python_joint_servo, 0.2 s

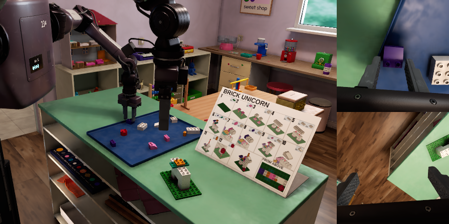R joints 132 30 -122 100 -76 34 154, 488 -153 378, 0 0 -100, 0 100 0, 110. L joints 78 92 -121 87 -47 3 -31, 284 577 35, 0 0 -100, 89 -45 0, 38. Torso joints 873. Base. Camera 509 -782 644, -2 92 -38, 100 4 5
right.servo_j([2.310, 0.523, -2.126, 1.744, -1.324, 0.590, 2.687])
right.gripper.move(0.110)
left.servo_j([1.364, 1.604, -2.108, 1.510, -0.828, 0.044, -0.542])
left.gripper.move(0.038)
torso.move(0.873)
base.move(0.000, 0.000, 0.000)

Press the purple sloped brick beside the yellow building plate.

right.servo_j([2.310, 0.524, -2.126, 1.746, -1.324, 0.589, 2.688])
left.servo_j([1.350, 1.590, -2.119, 1.500, -0.803, 0.048, -0.534])
